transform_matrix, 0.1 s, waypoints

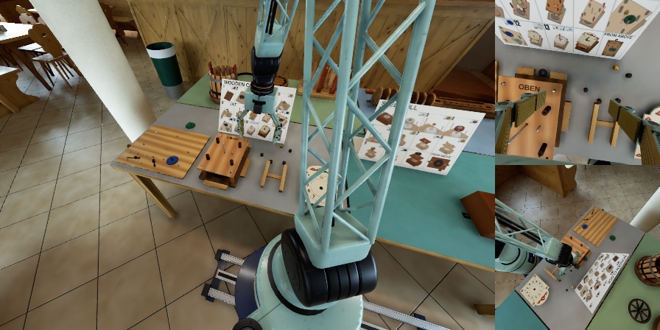R 568 -186 123, 0 2 -100, -72 -69 -2, 152. Base. Head -30 50. Camera 47 172 671, 55 -32 -77, -50 -87 0
matrix: 0.693 -0.721 0.003 0.568 -0.721 -0.692 0.023 -0.186 -0.015 -0.018 -1.000 0.123; gripper: 0.152
base: 0.000 0.000 0.000
head: -0.520 0.881

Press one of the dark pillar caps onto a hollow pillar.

matrix: 0.692 -0.722 -0.014 0.555 -0.722 -0.692 0.018 -0.208 -0.022 -0.002 -1.000 0.116
head: -0.524 0.881
